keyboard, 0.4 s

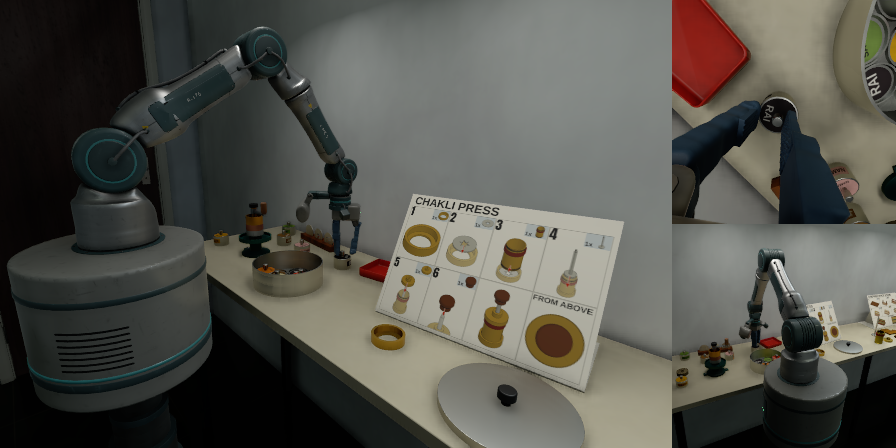R 14 366 1082, 0 100 0, -99 0 12, 30. Base. Camera 420, 0 25 97, 100 -1 0

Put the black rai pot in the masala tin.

> d1 f4 s1
